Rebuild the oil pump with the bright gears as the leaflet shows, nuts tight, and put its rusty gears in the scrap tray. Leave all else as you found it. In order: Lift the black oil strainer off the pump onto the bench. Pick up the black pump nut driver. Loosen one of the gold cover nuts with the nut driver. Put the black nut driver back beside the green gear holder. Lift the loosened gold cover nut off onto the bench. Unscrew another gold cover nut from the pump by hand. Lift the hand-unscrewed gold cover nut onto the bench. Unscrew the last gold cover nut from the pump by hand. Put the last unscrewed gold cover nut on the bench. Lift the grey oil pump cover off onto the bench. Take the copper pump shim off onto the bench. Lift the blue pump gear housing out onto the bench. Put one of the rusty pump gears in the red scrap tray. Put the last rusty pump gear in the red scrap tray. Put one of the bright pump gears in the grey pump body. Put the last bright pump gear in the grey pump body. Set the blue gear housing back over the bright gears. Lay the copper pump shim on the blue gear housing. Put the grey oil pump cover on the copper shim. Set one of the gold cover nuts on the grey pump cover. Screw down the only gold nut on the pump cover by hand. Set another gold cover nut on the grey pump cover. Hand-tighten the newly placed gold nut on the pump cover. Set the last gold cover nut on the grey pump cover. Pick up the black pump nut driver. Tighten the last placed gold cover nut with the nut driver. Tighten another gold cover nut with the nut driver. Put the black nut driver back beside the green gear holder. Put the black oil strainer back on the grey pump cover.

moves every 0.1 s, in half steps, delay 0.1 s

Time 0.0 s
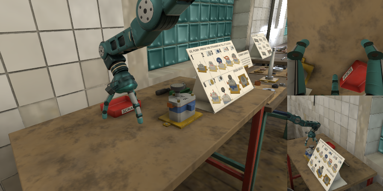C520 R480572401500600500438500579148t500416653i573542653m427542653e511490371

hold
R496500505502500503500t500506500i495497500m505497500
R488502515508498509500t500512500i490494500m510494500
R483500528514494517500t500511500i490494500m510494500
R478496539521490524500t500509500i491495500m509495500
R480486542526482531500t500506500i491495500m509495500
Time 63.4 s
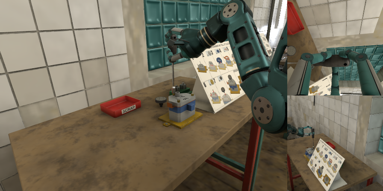C520 R526515419439507579542419541030t500480650i518510650m474515650e568539331

R507498500498450501500t498511495i468495482m543484471
R502492499498484501500t498511495i468495482m543484471
R494492499499524498500t498511495i468495482m543484471
R491496497501554497500t498511495i469495482m543484471
R489498495502572499500t498511495i469495482m543484471
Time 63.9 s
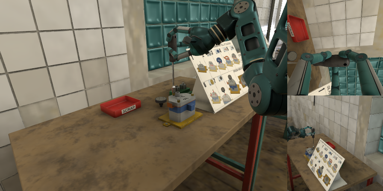C520 R526514419436509576541419543030t500480650i518510650m474515650e568539333

R489498498500580500500t498511495i469495482m543484471
R491498501500584500500t498511495i469495483m543484471
R492498503501582502500t498511495i469495483m543484471
R492498506503582501500t498511495i469495483m543484471
R492498506502584499500t498511495i469495483m543484471
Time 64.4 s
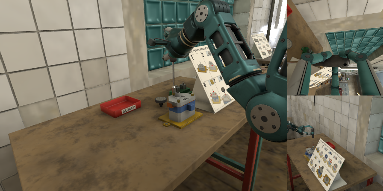C520 R526514420502508600559419506030t500480650i518510650m474515650e559541323

R493498507500588500500t498511495i469495483m543484471
R494498509500590500500t498511495i469495483m543484471
R495498511500592500500t498511495i469495483m543484471
R497498509500592500500t498511495i469495483m543484471
R498498508500588500500t498511495i469495483m543484471
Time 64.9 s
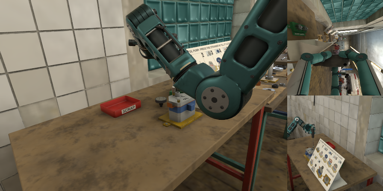C520 R526514422572508569545419462030t500480650i518510650m474515650e534530338

R501498509500580500500t498511495i469495483m543484471
R504500509500574500500t498511495i469495483m543484471
R503500508500566500500t498511495i469495483m543484471
R504500507498556501500t498511495i469495483m543484471
R503500505499548503500t498511495i469495483m543484471
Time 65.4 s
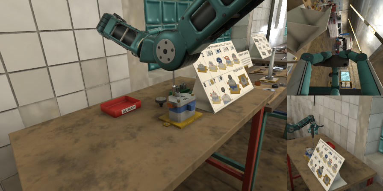C520 R527513422599507513513419443030t500480650i518510650m474515650e518507358

R505500504499538503500t498511495i469495483m543484471
R503500501t498511495i469495483m543484471
R502500499500506500500t498511495i469495483m543484471
Rt498511495i469495483m543484471
Rt498511495i469495483m543484471
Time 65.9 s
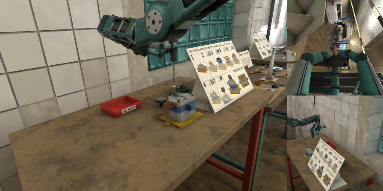C520 R528513422600507496503419441030t500480650i518510650m474515650e516496365

Rt498511495i469495483m543484471
R500504500t498511495i469495483m543484471
R500510500498498501500t498511495i469495483m543484471
R499512498498490501500t498511495i469495483m543484471
R496508498500472500500t498511495i469495483m543484471
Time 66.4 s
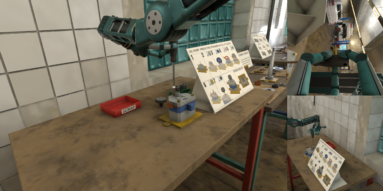C520 R528515422600508498505419442030t500480650i518510650m474515650e516498364

R497506495500458500500t498511495i469495483m543484471
R497506492500450500500t498511495i469495483m543484471
R498506494500440500500t498511495i469495483m543484471
R498506494500432500500t498511495i469495483m543484471
R500506490499424498500t498511495i469495483m543484471
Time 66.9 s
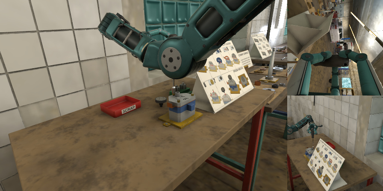C520 R527515422590509543532419450030t500480650i518510650m474515650e525521347

R502506489499418498500t498511495i468495483m543484471
R502508489500412500500t498511495i468495483m543484471
R503508491500410500500t498511495i468495483m543484471
R506508491500408500500t498511495i468495482m543484471
R507508493500408500500t498511495i468495482m543484471
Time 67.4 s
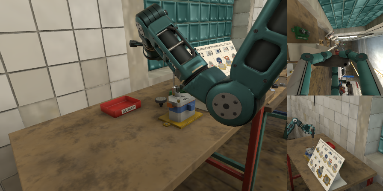C520 R526514421535508593557419485030t500480650i518510650m474515650e550538328

R508508494500410500500t498511495i468495482m543484471
R508508494499414498500t498511495i468495482m543484471
R507508496499418498500t498511495i468495482m543484471
R508508497498416501500t498511495i468495482m543484471
R510508500498412501500t498511495i468495482m543484471
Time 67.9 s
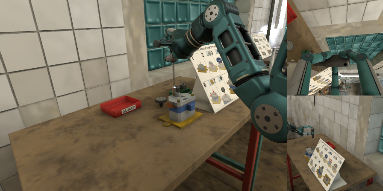C520 R525514419462508592552419528030t500480650i518510650m474515650e565541324

R511506502498416501500t498511495i468495482m543484471
R509504503500426500500t498511495i468495482m543484471
R506498501500456500500t498511495i468495482m543484471
R500492500497492499500t498511495i468495482m543484471
R493492497499530498500t498511495i469495482m543484471
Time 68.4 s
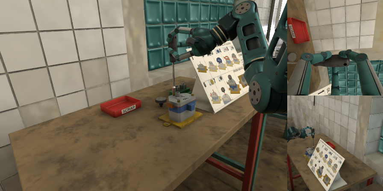C520 R526514419424508565534419549030t500480650i518510650m474515650e570537339

R488496496500558500500t498511495i469495482m543484471
R488498496500578500500t498511495i469495483m543484471
R490498500500586500500t498511495i469495483m543484471
R492498503502586499500t498511495i469495483m543484471
R493500504502582499500t498511495i469495483m543484471
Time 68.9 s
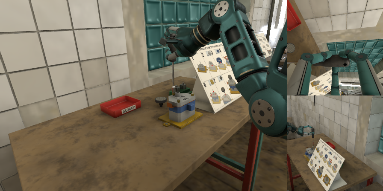C520 R525514420478509597555419520030t500480650i517510650m474515650e563541323

R492498506501582502500t498511495i469495483m543484471
R492498506501586502500t498511495i469495483m543484471
R493498507502588499500t498511495i469495483m543484471
R494498509502592499500t498511495i469495483m543484471
R495498511500592500500t498511495i469495483m543484471
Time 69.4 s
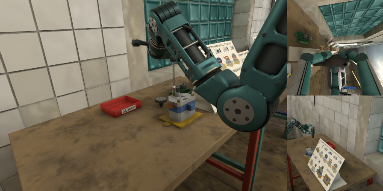C520 R526514421551508586553419476030t500480650i517510650m474515650e544536332

R497498509500590500500t498511495i469495483m543484471
R501498509500586500500t498511495i469495483m543484471
R503498508501578502500t498511495i469495483m543484471
R504498509501572502500t498511495i469495483m543484471
R504500507498562501500t498511495i469495483m543484471
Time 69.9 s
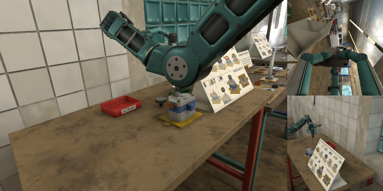C520 R527513422595507530523419445030t500480650i517510650m474515650e522515352

R503500505498552501500t498511495i469495483m543484471
R503500505498546501500t498511495i469495483m543484471
R504504502500532500500t498511495i469495483m543484471
R503510501t498511495i469495483m543484471
R499514498499488503500t498511495i469495483m543484471
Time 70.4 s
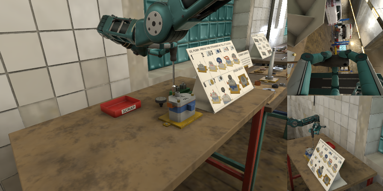C520 R528514422600507496503419441030t500480650i517510650m474515650e516496365

R498508497499468503500t498511495i469495483m543484471
R497506492498454501500t498511495i469495483m543484471
R497506492500446500500t498511495i469495483m543484471
R497506492500436500500t498511495i469495483m543484471
R497506492499430498500t498511495i469495483m543484471
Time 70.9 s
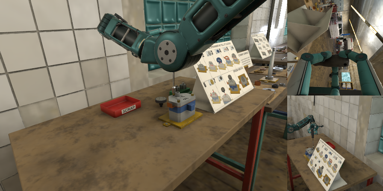C520 R527514422593508535527420447030t500480650i518510650m474515650e523518350

R499506491499422498500t498511495i469495483m543484471
R500506490499416498500t498511495i469495483m543484471
R504508488500410500500t498511495i469495483m543484471
R505508489500408500500t498511495i469495483m543484471
R508500490502406499500t498511495i469495483m543484471
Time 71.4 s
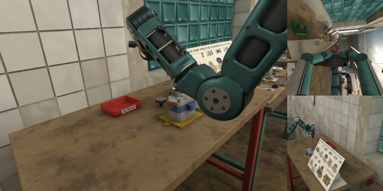C520 R526516421545509589556419480030t500480650i518510650m474515650e546537330

R509498492502410499500t498511495i469495483m543484471
R509498492500414500500t498511495i469495483m543484471
R507498493500416500500t498511495i469495483m543484471
R507498496500416500500t498512495i469495483m543484471
R509498499503414501500t498512495i469495483m543484471
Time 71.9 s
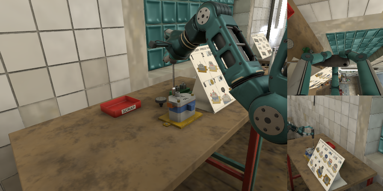C520 R526515419472509596554419524030t500480650i517510650m474515650e564541322

R510498500501414502500t498512495i469495483m543484471
R510498500500418500500t498511494i469495483m543484471
R508498502500432500500t498511494i469495483m543484471
R503498501500462500500t498511494i469495483m543484471
Rt498511495i469495483m543484471
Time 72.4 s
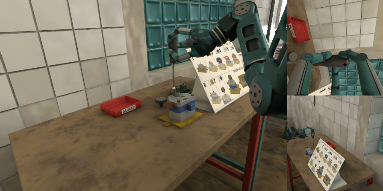C520 R527515419422507563533420550030t500480649i517510650m474515650e571537339

Rt498511495i469495483m543484471
Rt498511495i469495483m543484471
Rt498511495i469495483m543484471
Rt498511495i469495483m543484471
R501494502500502500500t498511495i469495483m543484471
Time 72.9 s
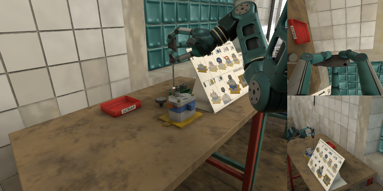C520 R526515418422508562532419550030t500480649i517510650m474515650e571537339

R499488498500508500500t498511495i469495483m543484471
R494488499500530500500t498511495i469495483m543484471
R492496498499554498500t498511495i469495483m543484471
R489500498499574498500t498511495i469495483m543484471
R489500498500584500500t498511495i469495483m543484471
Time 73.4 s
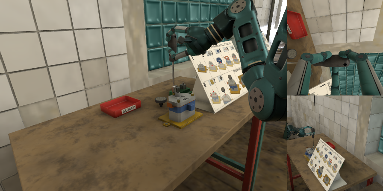C520 R526514419447509584546419537030t500480649i517510650m474515650e566540329

R491498501503586501500t498511495i469495483m543484471
R492498503503584501500t498511495i469495483m543484471
R492498506500582500500t498511495i469495483m543484471
R491500508500584500500t498511495i469495483m543484471
R492498510500588500500t498511495i469495483m543484471
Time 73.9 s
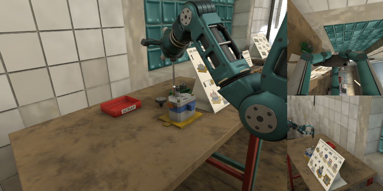C520 R525514421518509598559419496030t500480649i517510650m474515650e555540326

R494498509502590499500t498511495i469495483m543484471
R496498508500592500500t498511495i469495483m543484471
R498498508500592500500t498511495i469495483m543484471
R500498510500588500500t498511495i469496483m543484471
R502498511500580500500t498511495i469496483m543484471
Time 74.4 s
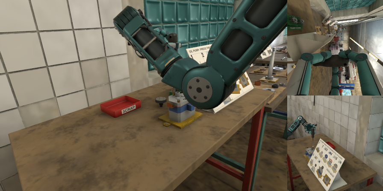C520 R526513422583508556538419455030t500480649i517510650m474515650e529526343

R504500509500574500500t498511495i469495483m543483471
R504500507501564502500t498511495i469495483m543483471
R503500505501554502500t498511495i469496483m543483471
R503500505498548501500t498511495i469496483m543483471
R504500502498538501500t498511495i469496483m543483471
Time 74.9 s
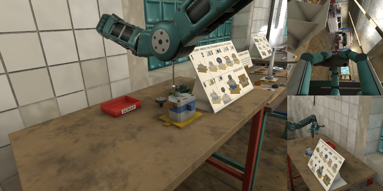C520 R527513422600507504508419441030t500480649i517510650m474515650e517502362

R503500501t498511495i469496483m543483471
Rt498511495i469496483m543483471
Rt498511495i469496483m543483471
Rt498511495i469496483m543483471
R500502500t498511495i469496483m543483471
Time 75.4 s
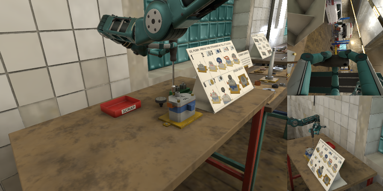C520 R528513422600508496504419441030t500480649i517510650m474515650e515496365

R501508502500498500500t498511495i469496483m543483471
R500512500500488500500t498511495i469496483m543483471
R498508497500472500500t498511495i469496483m543483471
R497504492500458500500t498511495i469495483m543483471
R499506491500448500500t498511495i469495483m543483471
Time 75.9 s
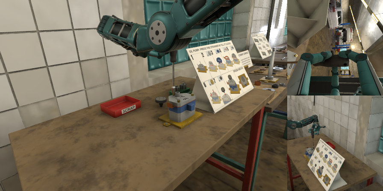C520 R527514422599508508511419442030t500480649i518510650m474515650e517502362

R497506492500438500500t498511495i469495483m543483471
R497506492499432498500t498511495i469495483m543483471
R500506490499422498500t498511495i469495483m543483471
R503506491499414498500t498511495i469495483m543483471
R505506489500408500500t498511495i469495483m543483471
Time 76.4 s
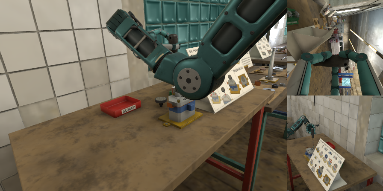C520 R526514421572508568545419462030t500480649i518510650m474515650e534530338

R505508489500408500500t498511495i469495483m543483471
R506508491499408498500t498511495i469495483m543483471
R507508493499410498500t498511495i469495483m543483471
R508508494500412500500t498511495i469495483m543483471
R507508496500416500500t498511495i469495483m542483471
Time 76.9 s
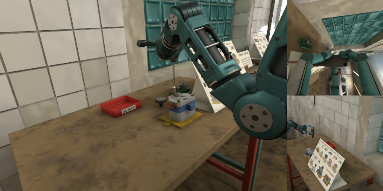C520 R526514420502508600559419505030t500480649i518510650m474515650e559541322

R508508497499416498500t498511495i469495483m542483471
R508506497499414498500t498511495i469495483m543483471
R510506500498412501500t498511495i469495483m543483471
R511506502498416501500t498511495i469495483m543483471
R509502503500430500500t498511495i469495483m543483471
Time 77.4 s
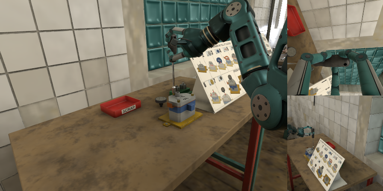C520 R526514419435507575540419543030t500480649i518510650m474515650e568539333

R506496501t498511495i469495483m543483471
R499492498498500501500t498511495i469495483m543483471
R491492497499538498500t498511495i469496483m543483471
R488496496499564498500t498511495i469496483m543483471
R489498498500578500500t498511495i469496483m543483471
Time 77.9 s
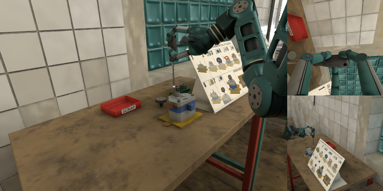C520 R525514419440509580543419541030t500480649i517510650m474515650e567539332

R493498500500582500500t498511495i469496483m543483471
R492498503502582499500t498511495i469496483m543483471
R493498504503582501500t498511495i469496483m543483471
R492498506503582501500t498511495i469496483m543483471
R492498506501586502500t498511495i469496483m543483471
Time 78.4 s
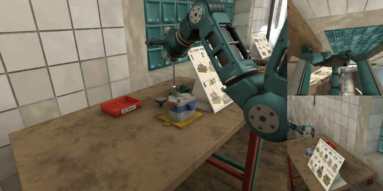C520 R526513421508508599559419502030t500480649i517510650m474515650e558540324

R493498507500588500500t498511495i469496483m543483471
R494498509500592500500t498511495i469496483m543483471
R495498511500592500500t498511495i469496483m543483471
R497498509500590500500t498511495i469496483m543483471
R501498509500584500500t498511495i469496483m543483471
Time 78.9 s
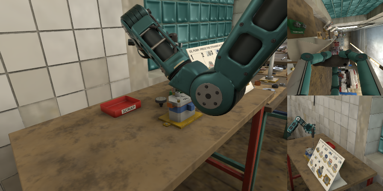C520 R526513422576508564543419459030t500480649i517510650m474515650e532529340

R503498508500578500500t498511495i469496483m543483471
R503500508500572500500t498511495i469496483m543483471
R503500508500562500500t498511495i469496483m543483471
R504500507499552503500t498511495i469496483m543483471
R505500504499546503500t498511495i469496483m542483471
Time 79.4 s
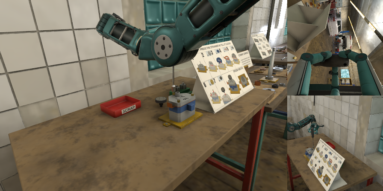C520 R527513422599507510512419442030t500480649i517510650m474515650e518506360

R504504502498530501500t498511495i469496483m543483471
R502510499t498511495i469496483m542483471
R498514497498486501500t498511495i469496483m542483471
R497508495501466502500t498511495i469496483m542483471
R497504492501454502500t498511495i469495483m542483471
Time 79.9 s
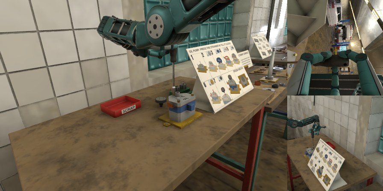C520 R527514422599508507510419442030t500480649i518510650m474515650e517504361

R497506492500444500500t498511495i469495483m542483471
R498506494499436498500t498511495i469495483m542483471
R500506493499428498500t498511495i469495483m542483471
R499506491500418500500t498511495i469495483m542483471
R500506490500412500500t498511495i469495483m542483471
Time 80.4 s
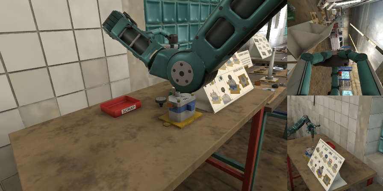C520 R526514422580508560541420457030t500480649i518510650m474515650e531527341

R505506489499408498500t498511495i469495483m543483471
R506506491499406498500t498511495i469495483m543483471
R507506493500406500500t498511495i469495483m542483471
R507506493500410500500t498511495i469495483m542483471
R507506493500412500500t498511495i469495483m542483471
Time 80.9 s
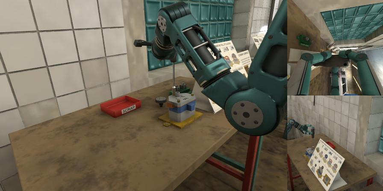C520 R526514421513508599559420499030t500480649i518510650m474515650e557540324

R505506494500416500500t498511495i469495483m542483471
R507506496500416500500t498511495i469495483m542483471
R508506497500414500500t498511495i469495483m542483471
R510506500500412500500t498511495i469495483m543483471
R511506502500416500500t498511495i469495483m543483471
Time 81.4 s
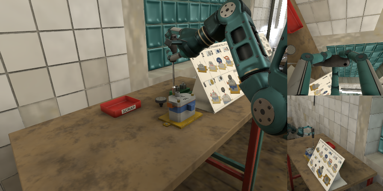C520 R526514419442507581544419539030t500480649i518510650m474515650e567540330

R508504502500438500500t498511495i469495483m543483471
R504504499498468501500t498511495i469495483m542483471
Rt498511495i469495483m542483471
Rt498511495i469495483m542483471
Rt498511495i469495483m543483471
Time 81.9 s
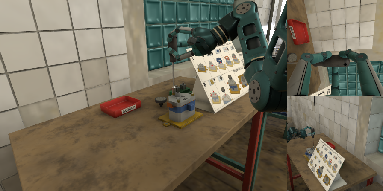C520 R526514418422507562532419550030t500480649i518510650m474515650e571537340

R498500501500502500500t498511495i469495483m543483471
R498494501500506500500t498511495i469495483m543483471
R497490499500506500500t498511495i469496483m543483471
Rt498511495i469496483m543483471
Rt498511495i469496483m543483471
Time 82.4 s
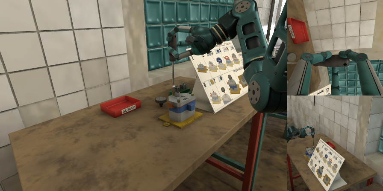C520 R526513418424507565534419548030t500480649i517510650m474515650e570537339

Rt498511495i469496483m543483471
Rt498511495i469496483m543483471
R501494502t498511495i469496483m543483471
R500484500t498511495i469496483m542483471
R500472500t498511495i469496483m542483471
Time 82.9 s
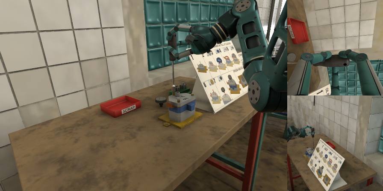C520 R526512418424507565534419549030t500480649i517510650m474515650e570537340

R500466500t498511495i469496483m542483471
R500466500t498511495i469496483m542483471
R500476500t498511495i469496483m542483471
R500486500t498511495i469496483m542483471
R500494500500500500500t498511495i469496483m542483471
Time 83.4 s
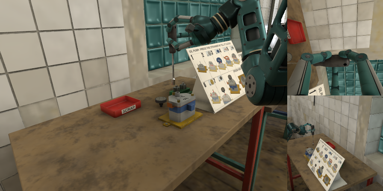C520 R526505418424507565534419549030t500480649i517510650m474515650e571535344

Rt498511495i469496483m542483471
Rt498511495i469496483m542483471
Rt498511495i469496483m542483471
Rt498511495i469496483m542483471 B503500500
Rt498511495i469496483m542483471 B512500500
Rt498511495i469496483m542483471 B526500500
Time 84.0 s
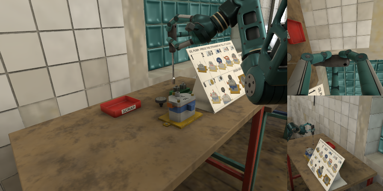C520 R526505419424507565534419548030t500480649i517510650m474515650e570535346

Rt498511495i469496483m542483471 B540500499
Rt498511495i469496483m542483471 B551500499
R492506510t498511495i469496483m542483471 B559500499
Rt498511495i469496483m542483471 B565500499
Rt498511495i469496483m542483471 B567500499
